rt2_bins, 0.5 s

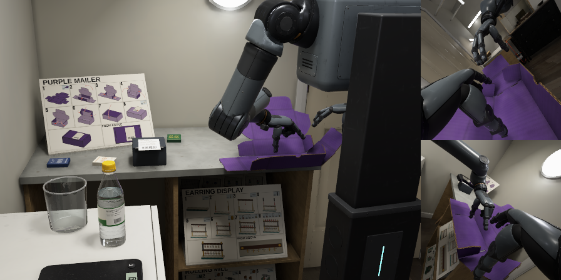R 365 -145 982, 21 27 -94, 67 66 34, 96, tips 17 -13 121, 29 106 123, 6 107 125, -18 107 121. L 436 -18 924, 11 -38 -92, -9 92 -39, 68, tips 17 10 123, 29 -105 124, 6 -44 75, -13 -40 67. Base. Camera -966 690 1457, 91 -26 -33, -27 -96 2

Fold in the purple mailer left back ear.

0 128 189 120 116 137 59 0 128 128 128 128 128 128 128 128 128 128 128 128 114 197 149 153 130 194 69 128 129 128 128 128 128 128 128 128 128 128 128 128 128 128
